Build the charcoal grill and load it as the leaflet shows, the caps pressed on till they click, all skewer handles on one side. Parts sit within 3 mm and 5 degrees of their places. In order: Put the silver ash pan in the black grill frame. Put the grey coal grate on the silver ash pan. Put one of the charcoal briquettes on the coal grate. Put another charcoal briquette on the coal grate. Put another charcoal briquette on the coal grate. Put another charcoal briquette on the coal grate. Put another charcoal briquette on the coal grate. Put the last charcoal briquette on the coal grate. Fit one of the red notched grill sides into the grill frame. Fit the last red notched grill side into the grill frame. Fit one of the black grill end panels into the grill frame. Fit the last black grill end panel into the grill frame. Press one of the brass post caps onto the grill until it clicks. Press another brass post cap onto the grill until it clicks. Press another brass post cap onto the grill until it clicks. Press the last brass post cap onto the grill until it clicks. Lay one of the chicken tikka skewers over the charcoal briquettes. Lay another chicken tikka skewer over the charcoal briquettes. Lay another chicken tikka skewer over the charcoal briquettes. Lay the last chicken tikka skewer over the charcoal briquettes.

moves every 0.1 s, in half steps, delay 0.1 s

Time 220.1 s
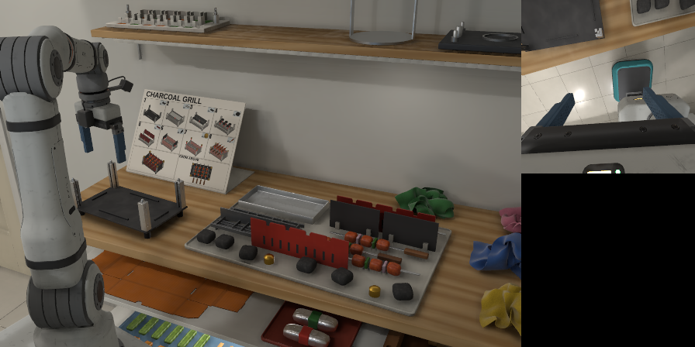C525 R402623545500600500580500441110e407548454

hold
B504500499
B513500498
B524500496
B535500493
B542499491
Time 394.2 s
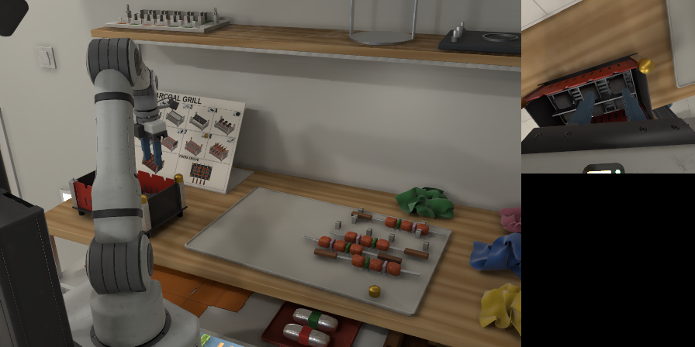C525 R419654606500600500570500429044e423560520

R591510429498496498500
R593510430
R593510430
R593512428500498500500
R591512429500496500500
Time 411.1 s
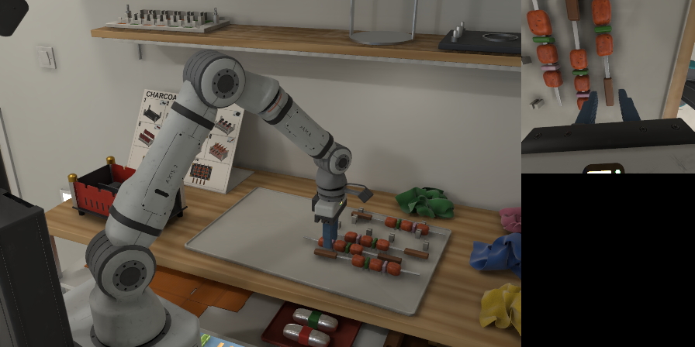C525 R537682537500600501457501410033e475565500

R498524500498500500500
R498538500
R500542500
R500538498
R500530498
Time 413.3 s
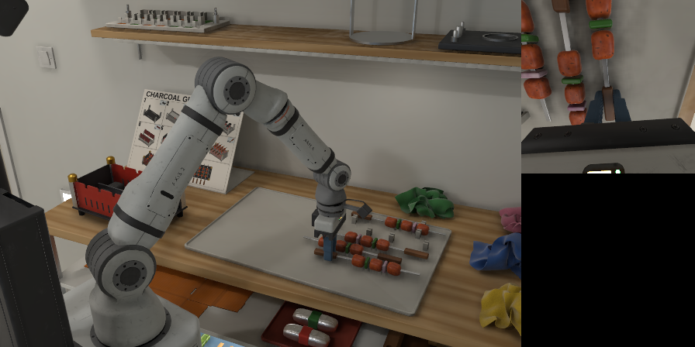C525 R537693537500600500457500410015e480570503

R430466516500494500500
R408460521500488500500
R394460523500478500500
R390460521500470500500
R390462521500466500500
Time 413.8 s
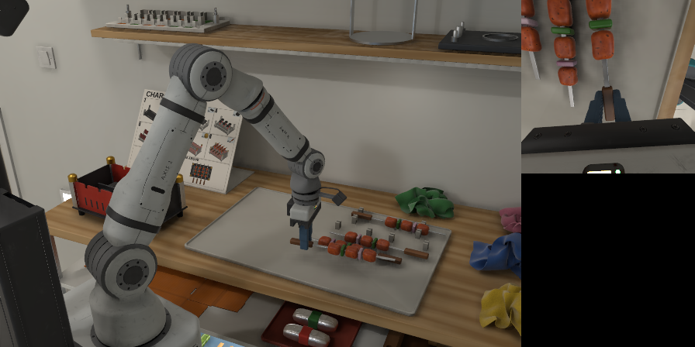C525 R519685541500600500464500407015e467561501

R390462521500464500500
R390464523500462500500
R390464523500462502500
R390466525498464502500
R388466526500464500500
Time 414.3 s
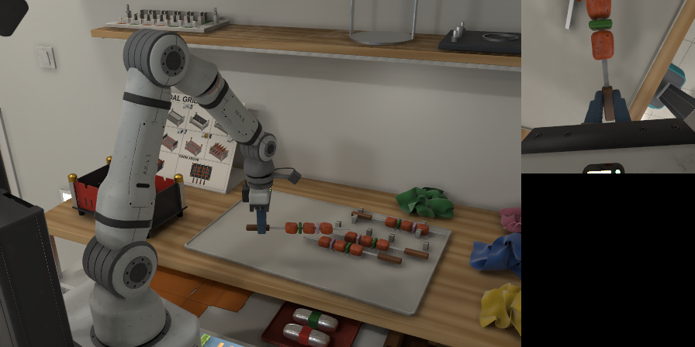C525 R492677546500600500495500400015e448553496

R388466526500464500500
R388466526500462500500
R391468527500462502500
R389468528500462502500
R388468526500464502500
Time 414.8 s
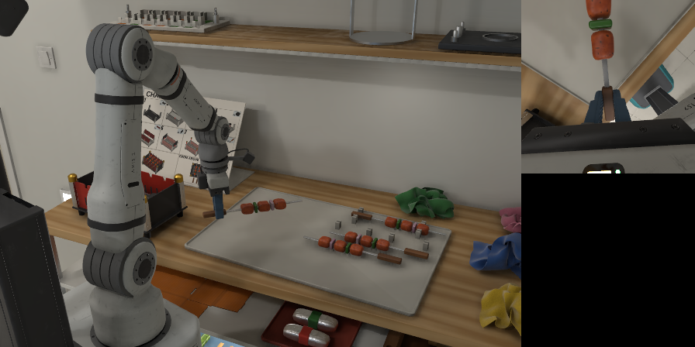C525 R464669552500600500526500404015e434549489

R388466526500464500500
R389468528500464500500
R389468528500464500500
R388468526500464502500
R388468526500462502500
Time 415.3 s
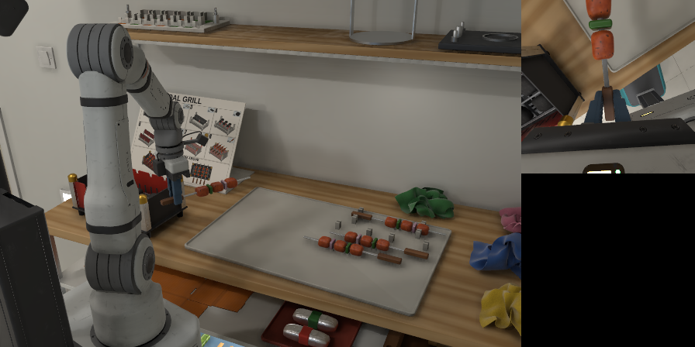C525 R437661559501600499555499416015e427548484

R386470526500462502500
R386476526500464500500
R388492526500466500500
R396510525500470502500
R420534519500478502500
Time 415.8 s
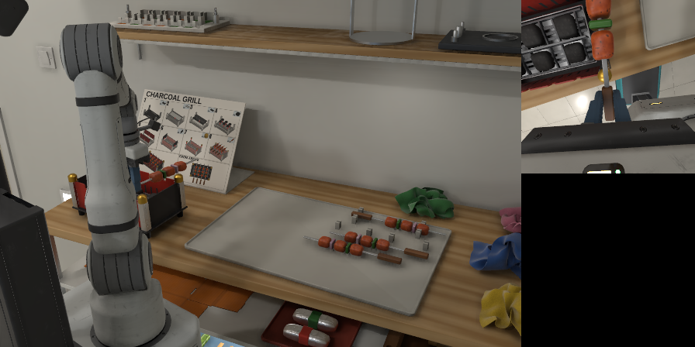C525 R409655565501600499578499437015e423549487

R449550513500488502500
R477554505
R492546503
R498526500502500500500
hold
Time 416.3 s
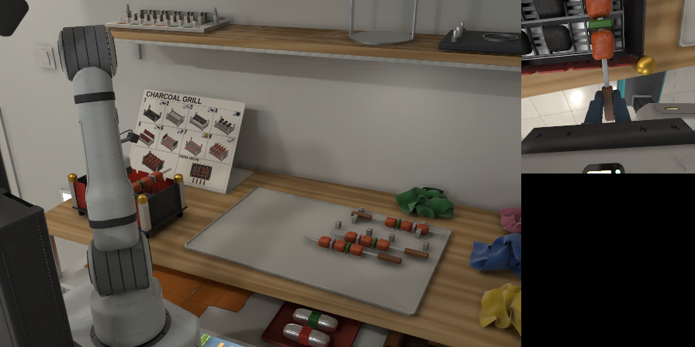C525 R397666567500600499584500446015e418551497

hold
hold
hold
R500508502
R500516500
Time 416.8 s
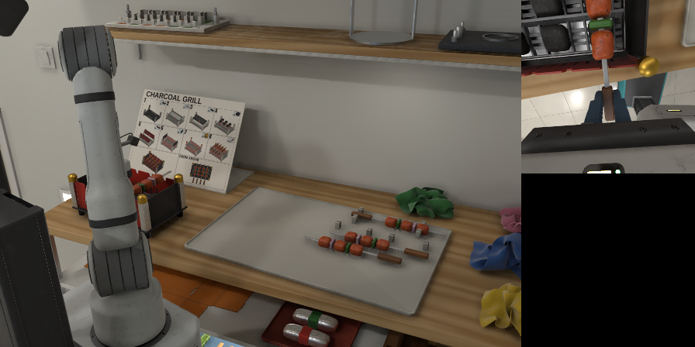C525 R397667567500600500584500446015e418551497

R502520500500500498500
R502518500
R500514500
R500510500
R500504500
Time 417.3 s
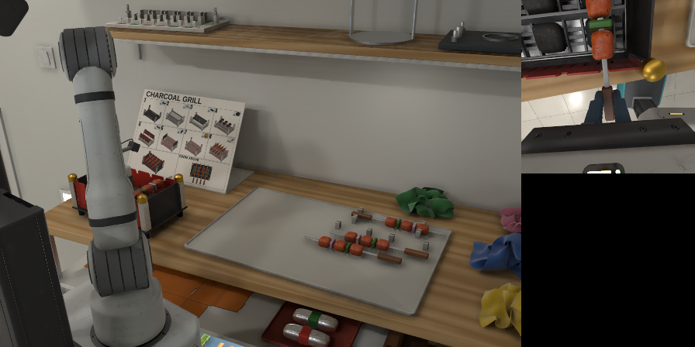C525 R397672567501600499584499446015e417552500

R500502500
hold
hold
hold
R500500500500500500500
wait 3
R500500500500500500515
R500500500500500500511
hold
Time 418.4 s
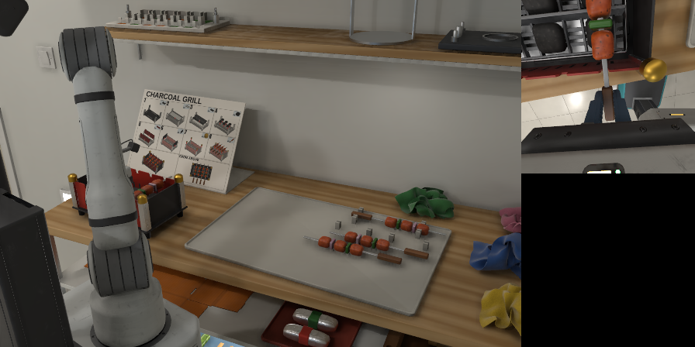C525 R397672567501600500584499446015e417552500

hold
hold
hold
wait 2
R502476500
R508450501500502500507
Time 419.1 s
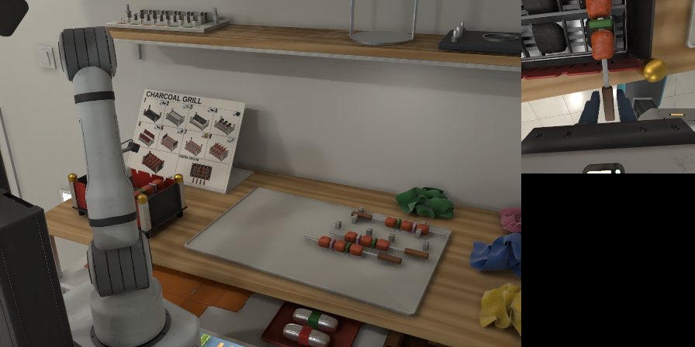C525 R397672567501600500584499446026e417552500

R529426502500508500500
R555422504500514500500
R586438508500520500500
R608464509500526500500
R619490512500530500500
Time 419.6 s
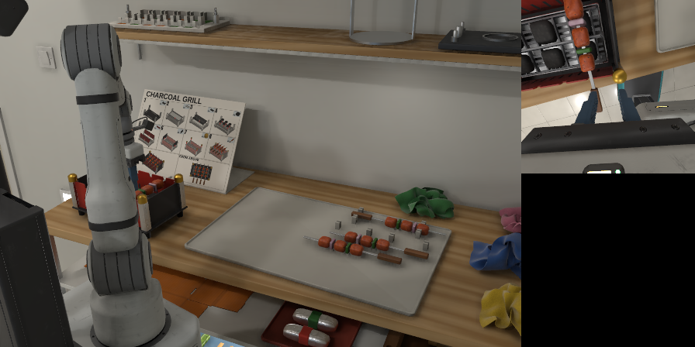C525 R410655569500600500578500437033e422549491

R621506513500532498500
R619516512500532498500
R619520512500532498500
R621522511500532500500
R621522511500530500500
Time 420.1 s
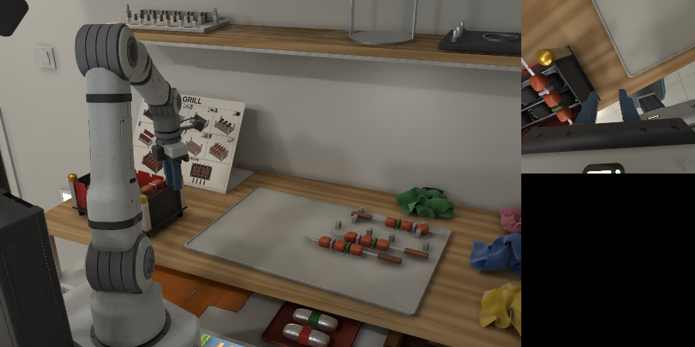C525 R440657572500600500558500418033e428550493

R621522511500530498500
R619520512500532498500
R618522510500532498500
R620522509500532498500
R621522511500532498500
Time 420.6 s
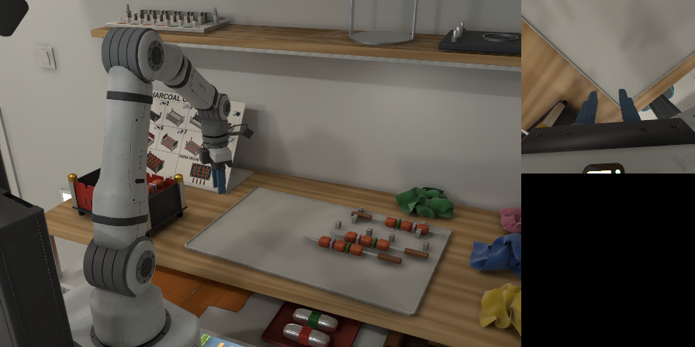C525 R469662574500600500534500406033e438553502

R621522511500532500500
R619522512500532500500
R618522510502530498500
R618522510502530498500
R618520510500532498500
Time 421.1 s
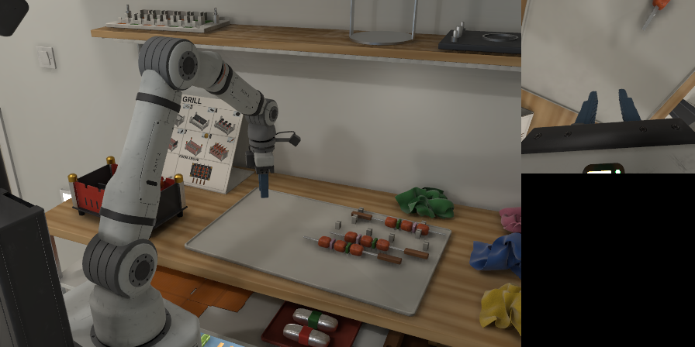C525 R499667577500600500507500400033e452560511

R621520511500532500500
R619520512500532500500
R618520510500530498500
R619520512500530498500
R617520512502532498500
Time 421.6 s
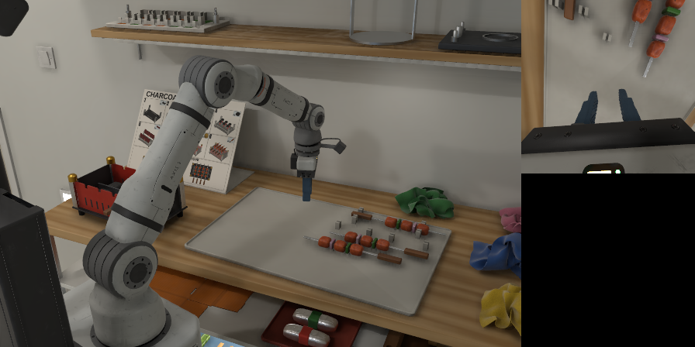C525 R529672580499600499480499402033e470572519

R617522512502532500500
R617522510502530500500
R615524510500528498500
R600524508500522498500
R582522507500514498500
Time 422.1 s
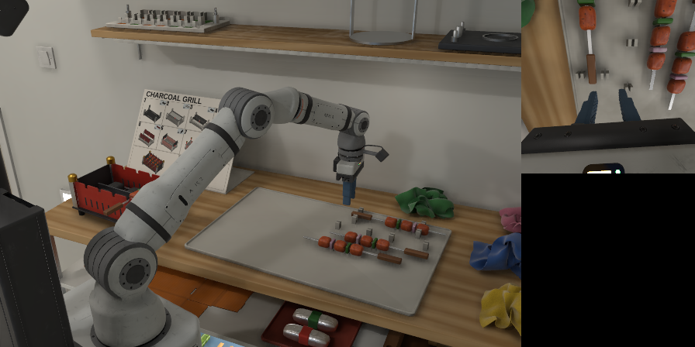C525 R558677583499600500455500411033e488591525

R559522506
R541522504502504498500
R521516503
hold
R500500500500500500500
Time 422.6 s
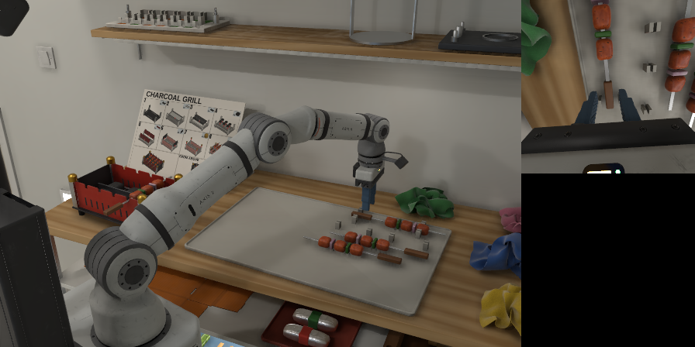C525 R570682584500600500451500413033e498606527

hold
hold
hold
hold
R500510500
R500524500
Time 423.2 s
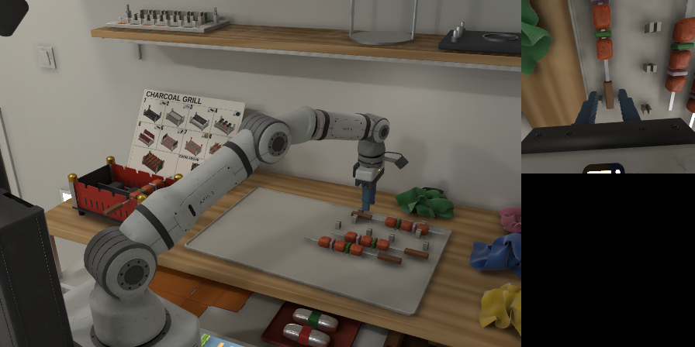C525 R570682584500600500451500413033e498607528

R498538500
R500542500
R500538500
R500530500
hold
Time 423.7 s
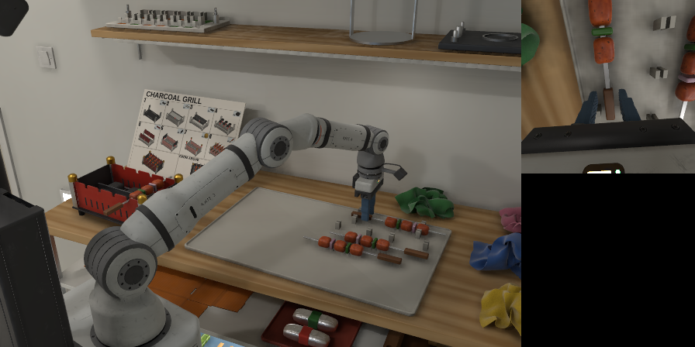C525 R570692584500600500451500413033e499610528

hold
R500498500
R500500500500500500467
hold
hold
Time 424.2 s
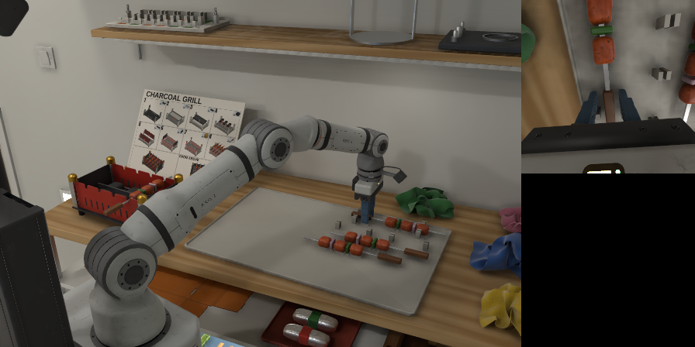C525 R570693584500600500451500413033e499610529

hold
hold
hold
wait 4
R496476499
R488452500500498500500
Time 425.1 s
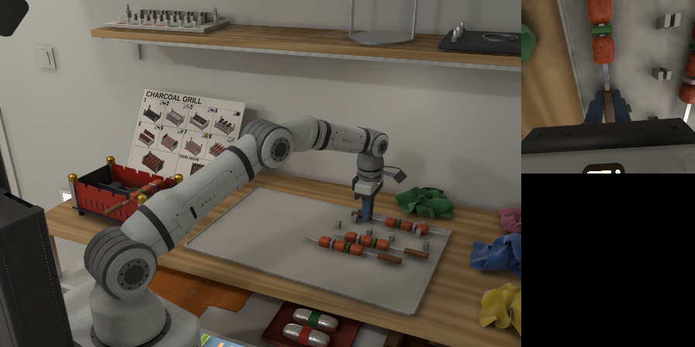C525 R570693584500600500451500413015e499611529

R460430500500492500500
R429430498500486500500
R403438497500480498500
R390452495498476500500
R384466496498472500500
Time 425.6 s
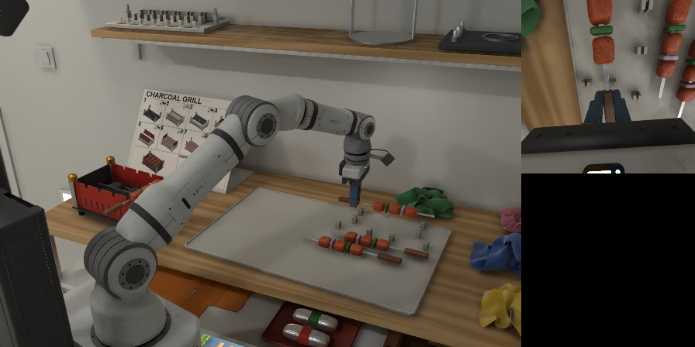C525 R560680584500600501456501410015e490593526

R382474496498470500500
R380478497500470500500
R382478494500470500500
R382480494500472500500
R382480494498472500500
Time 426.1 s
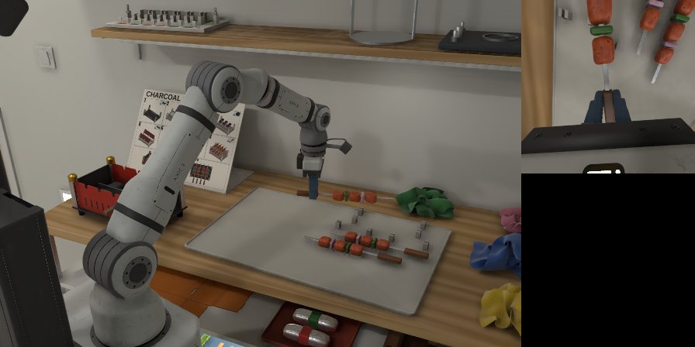C525 R528672583500600500482500402015e471573521

R380480497498472500500
R382482496500470502500
R380482495500470502500
R382482494500470500500
R380480497500472500500
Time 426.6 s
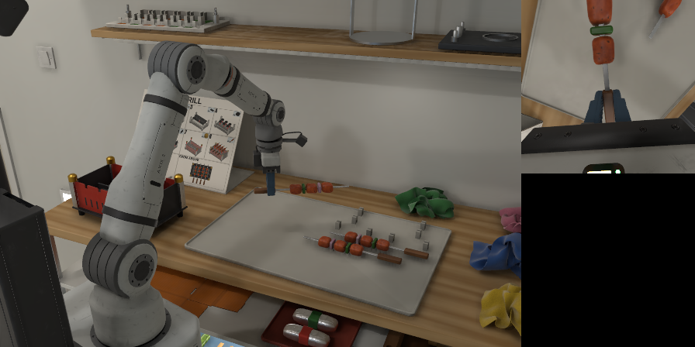C525 R498668581500600500508500400015e454562514

R380482497500472500500
R380482495500470500500
R382482494498470500500
R382482496498472500500
R380484497500472502500
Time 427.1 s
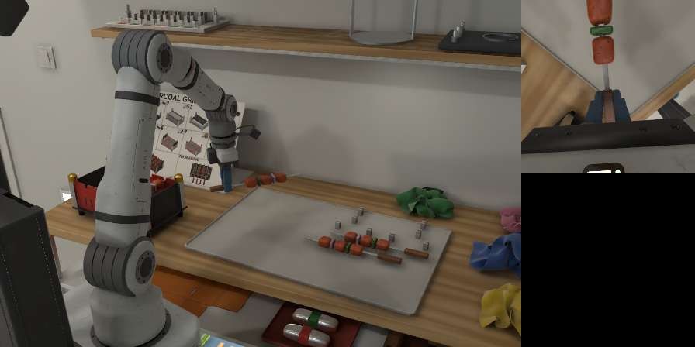C525 R468664580500600500533500406015e440555507

R380484495500470502500
R380482495500470500500
R380482497500472500500
R380482497500472500500
R380482497500472502500
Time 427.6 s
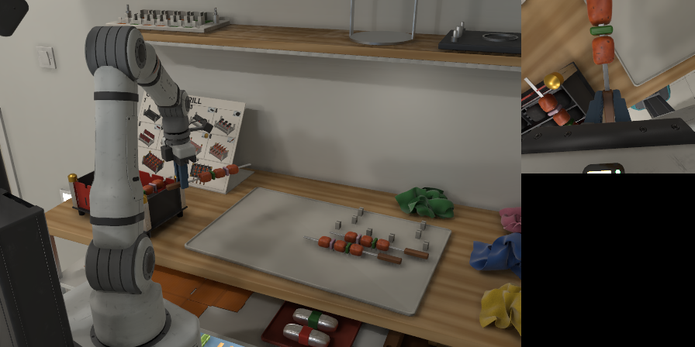C525 R438660578500600500556499417015e429552500

R380482497500470502500
R379484499500470502500
R378488497500472500500
R378500497500472500500
R385512498500474502500
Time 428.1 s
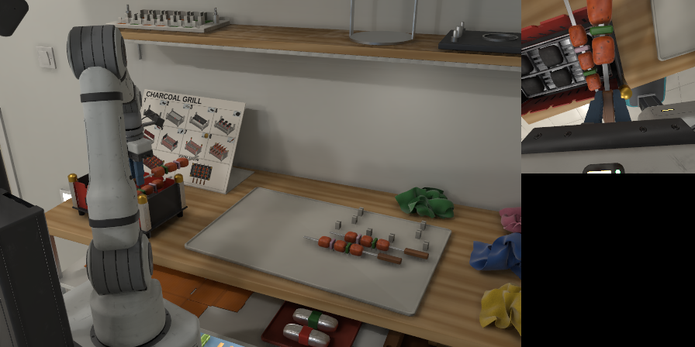C525 R408656577500600499575499434015e421551498

R405528499500482502500
R429540500500488502500
R458546500
R480542501500496500500
R494526501
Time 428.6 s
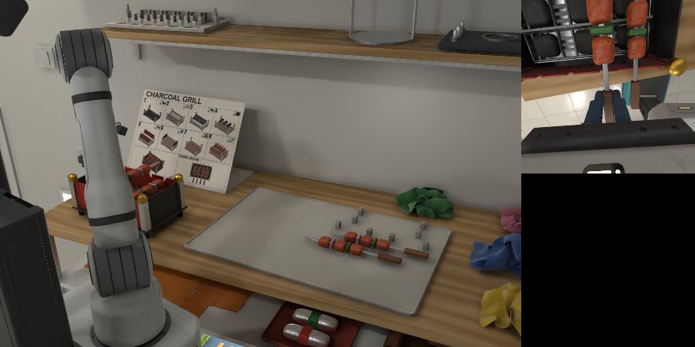C525 R387664576500600499584500446015e414554504

hold
hold
hold
hold
R500512500
R500524500
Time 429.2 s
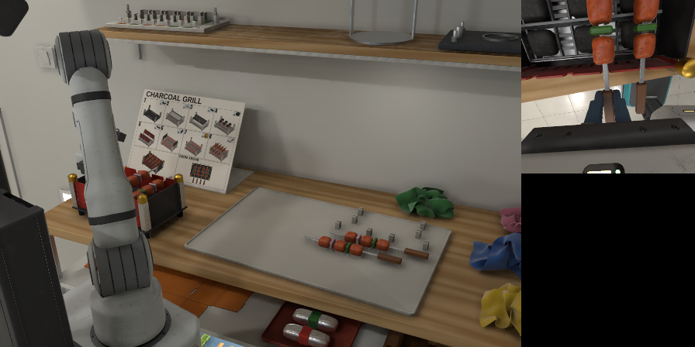C525 R386667576500600499584500446015e413555506

R500526500
R500518500
R500508500
hold
hold
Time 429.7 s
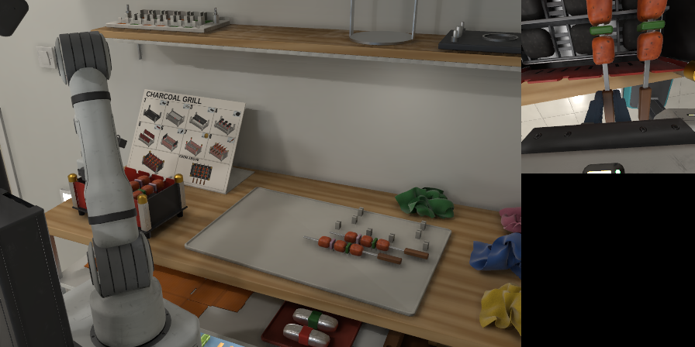C525 R386672576500600500584500446015e412556508

R500502500500498500514
R500502500500498500511
R500502500500500500500
hold
hold
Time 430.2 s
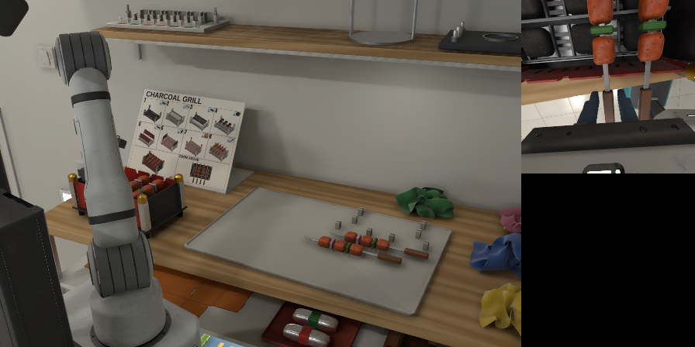C525 R386672576500600499585500447026e412556508

hold
R502478500
R508454497500496500507
R529432492500492500500
R557428486500486500500
R584440480500480500500
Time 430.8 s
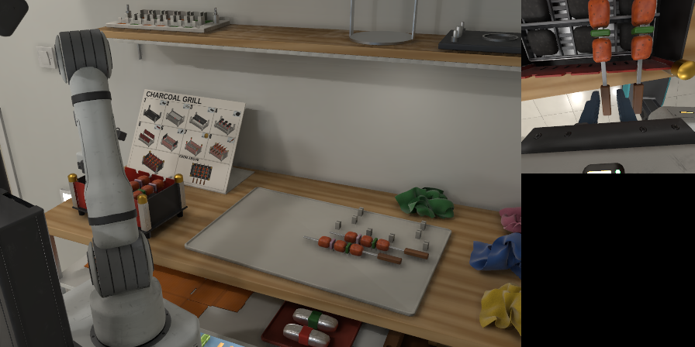C525 R388664576500600500586500449027e414554504

R602462476500474500500
R609484473500470500500
R612494474500470498500
R613502472500470498500
R613506472500470498500
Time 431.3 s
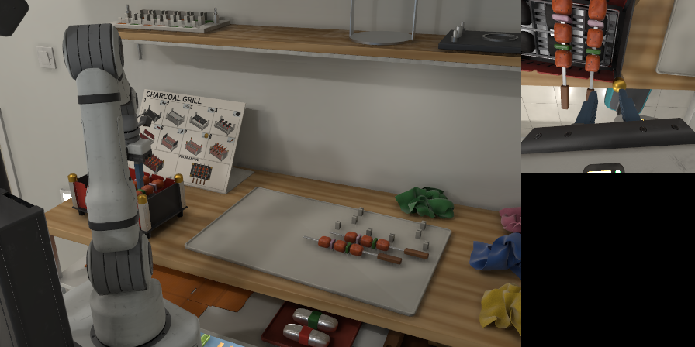C525 R412655570499600500595501469033e423549491

R613510472500470498500
R614512474500470498500
R614512474500468498500
R614512474500468498500
R613514472500470498500
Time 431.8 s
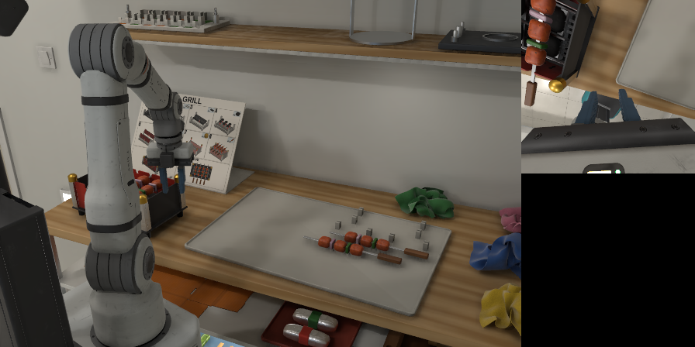C525 R440658563499600500600501495033e428549486

R614516474500470498500
R614518474500470498500
R614518474498468498500
R614518474498468498500
R614518476500470498500
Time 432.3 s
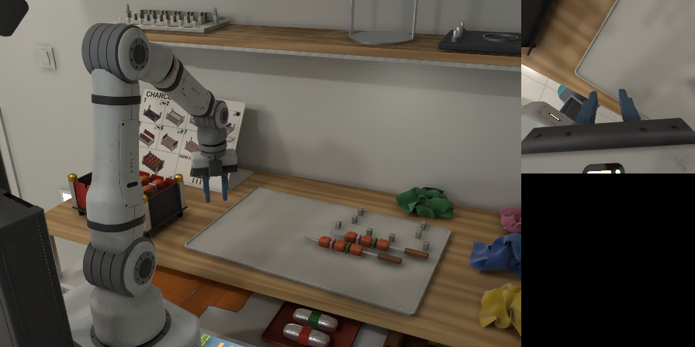C525 R468661557499600500598501521033e435549489

R614520476500470498500
R614522474500470498500
R614522474500470498500
R614520474500470498500
R614520474500468498500
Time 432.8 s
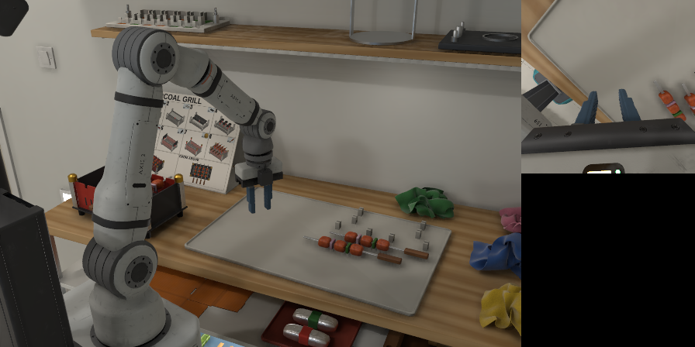C525 R496666550499600500589501546033e447552494

R614520474500468498500
R612522474500470498500
R612522474500470498500
R612522474500470498500
R613520472500470498500
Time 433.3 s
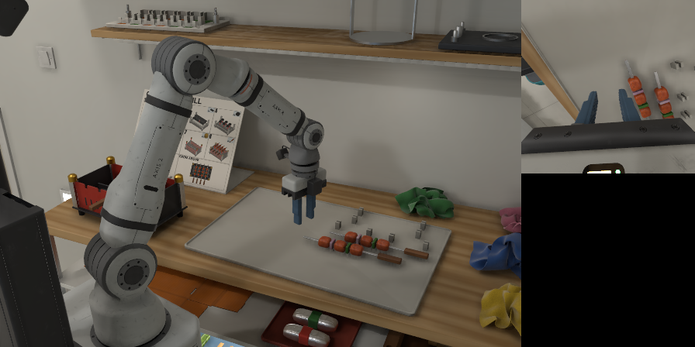C525 R524670544499600500574501568033e463559499

R611520472500470498500
R611522472500470498500
R609524473500474500500
R608526475500480500500
R592524477500488498500
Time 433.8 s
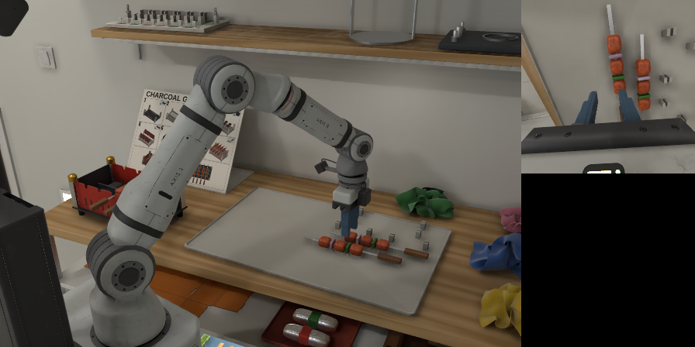C525 R551676537499600500554501584033e482570500

R572524482500494498500
R551522487
R537522491
R520516495
hold
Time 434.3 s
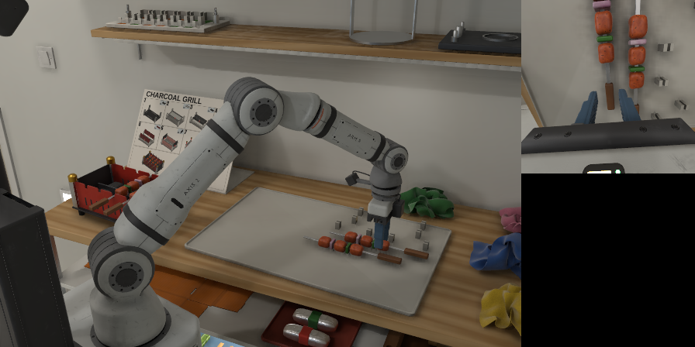C525 R569682533499600500549500587033e494580500

hold
hold
hold
R500512500
R500524500
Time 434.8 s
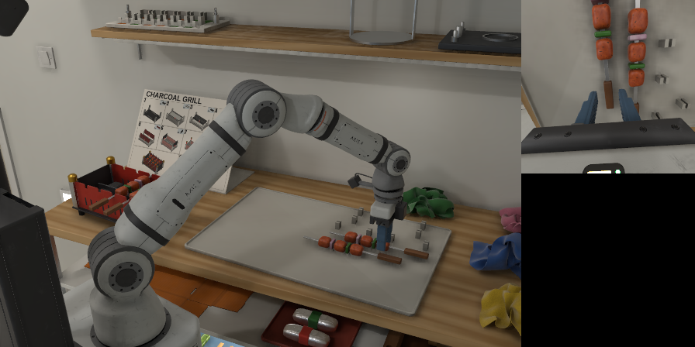C525 R570682533499600500549500587033e494581501

R500538500
R500542500
R500540500
R500530500
R500514500
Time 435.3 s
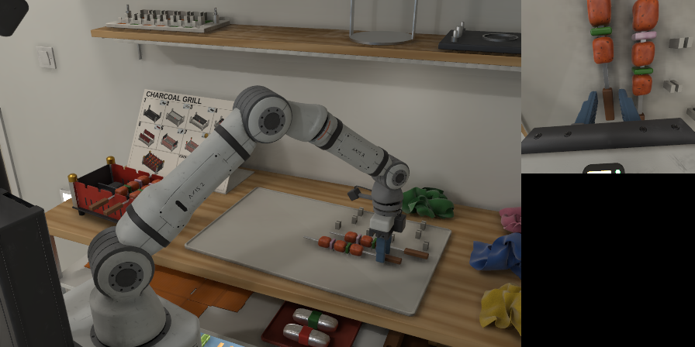C525 R570691533499600500549500587033e497584502

hold
R500500500
R500500500500500500467
hold
hold
hold
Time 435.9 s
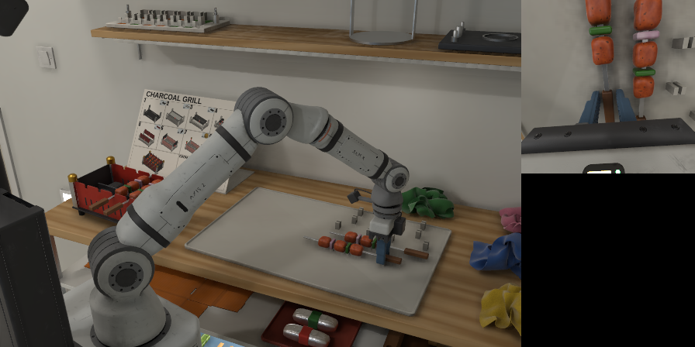C525 R570693533499600500549500587021e498585502

hold
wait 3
R480488505
R457476510500504500500
R426464518500510500500
R404460523500516502500
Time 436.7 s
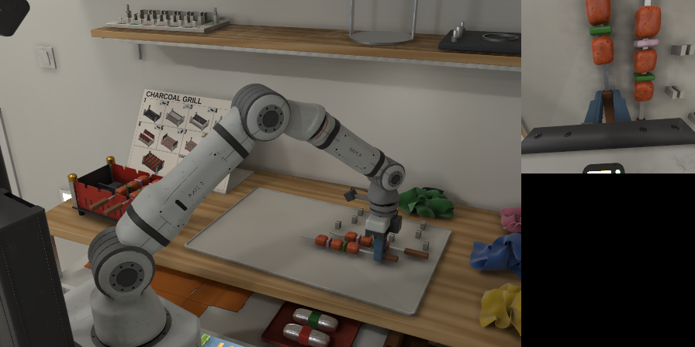C525 R566691534500600500550500587015e495582502

R393462529500522502500
R389462530500528502500
R387466528500530502500
R387466528500530502500
R387468528500530502500
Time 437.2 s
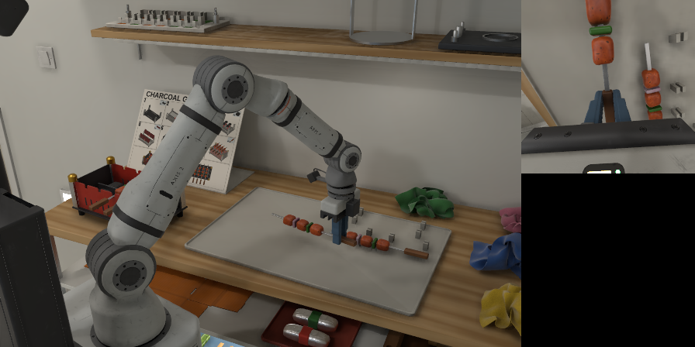C525 R540682540500600500566500575015e477567502

R387466530500530502500
R387466530500530502500
R387466532500530502500
R387468532500530502500
R388468534502530502500
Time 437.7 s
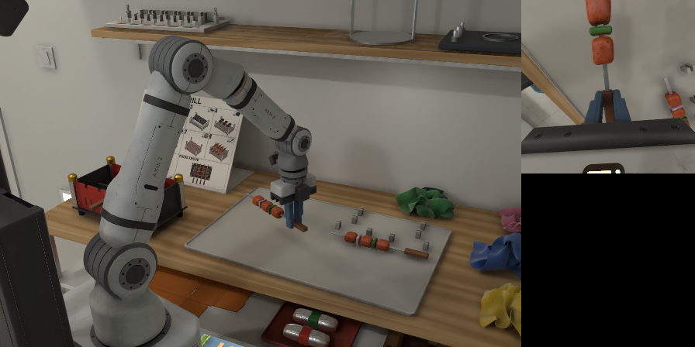C525 R512674548500600500583500555015e458557500

R388466534502530502500
R388466534500530502500
R390468534500530502500
R388468536500528502500
R388468536502528502500
